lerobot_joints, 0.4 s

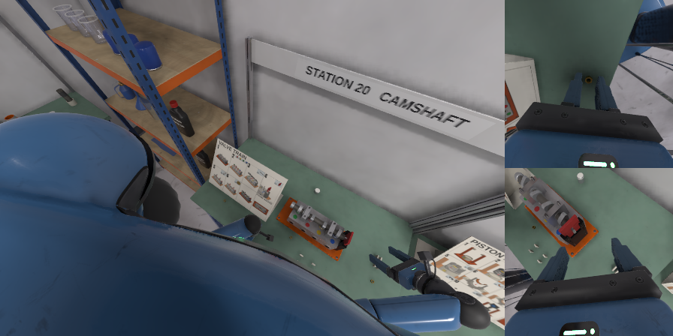R joints 56 -3 109 42 -109 92, 368 -392 206, 45 45 -77, 71 -70 0, 80. L joints -36 -25 104 0 -79 118, 231 105 25, 0 0 -100, -99 14 0, 27. Torso joints 845. Base. Camera 91 31 936, 46 24 -85, 46 -89 0
{"right_j1.pos": 56.1, "right_j2.pos": -2.8, "right_j3.pos": 108.9, "right_j4.pos": 41.8, "right_j5.pos": -109.4, "right_j6.pos": 92.0, "right_grip.pos": 85, "left_j1.pos": -36.2, "left_j2.pos": -24.8, "left_j3.pos": 103.9, "left_j4.pos": 0.1, "left_j5.pos": -78.9, "left_j6.pos": 118.0, "left_grip.pos": 29, "t1.pos": 845.0, "forward.pos": 0.0, "left.pos": 0.0, "turn_left.pos": 0.0}

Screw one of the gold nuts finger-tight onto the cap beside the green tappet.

{"right_j1.pos": 56.0, "right_j2.pos": -2.7, "right_j3.pos": 108.9, "right_j4.pos": 41.8, "right_j5.pos": -109.4, "right_j6.pos": 92.0, "right_grip.pos": 85, "left_j1.pos": -36.2, "left_j2.pos": -24.3, "left_j3.pos": 101.9, "left_j4.pos": 0.1, "left_j5.pos": -77.4, "left_j6.pos": 117.5, "left_grip.pos": 29, "t1.pos": 845.0, "forward.pos": 0.1, "left.pos": 0.0, "turn_left.pos": 0.0}
